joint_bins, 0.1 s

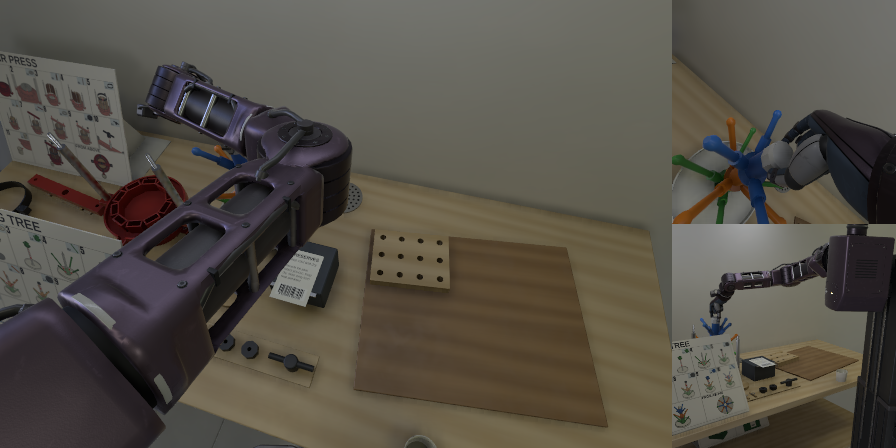R joints 37 69 -43 84 37 -73 75, 486 -512 267, 0 -1 -100, 51 -86 1, 19, tips 11 18 104, 14 63 105, 6 37 53, -8 34 48, -18 34 44. Torso joints 856. Base. Camera -45 -307 747, 44 -36 -83, -69 -72 -5

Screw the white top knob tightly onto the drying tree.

122 136 128 130 139 152 103 68 128 126 128 128 130 128 128 128 128 128 128 128 128 128 128 128 128 128 128
